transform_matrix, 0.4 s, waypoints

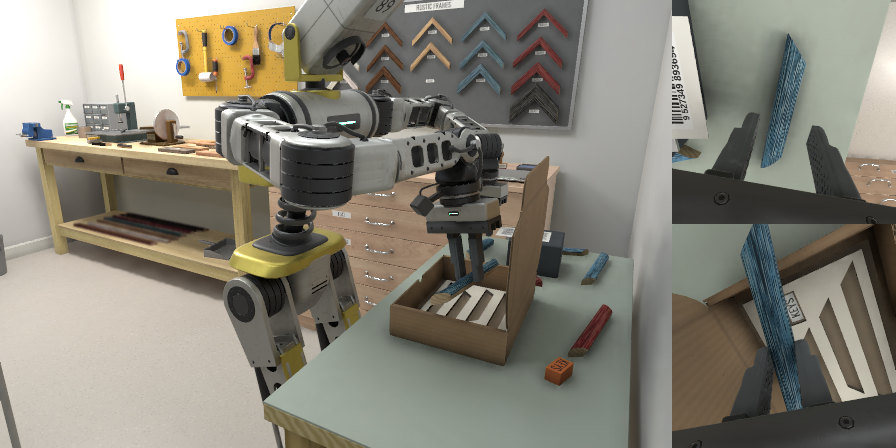R 415 -84 112, 21 -2 -98, -97 15 -21, 21. L 296 336 59, 0 0 -100, -100 9 0, 44. Base. Camera 647 -805 417, -55 79 -29, 82 57 -1
right matrix: -0.146 -0.968 0.206 0.415 -0.989 0.145 -0.021 -0.084 -0.010 -0.207 -0.978 0.112; gripper: 0.021
left matrix: -0.091 -0.996 -0.002 0.296 -0.996 0.091 0.004 0.336 -0.004 0.002 -1.000 0.059; gripper: 0.044
base: 0.000 0.000 0.000

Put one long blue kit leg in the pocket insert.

right matrix: 0.065 -0.968 0.242 0.438 -0.997 -0.072 -0.019 -0.021 0.035 -0.240 -0.970 0.097; gripper: 0.000
left matrix: -0.091 -0.996 -0.002 0.296 -0.996 0.091 0.003 0.336 -0.003 0.003 -1.000 0.059
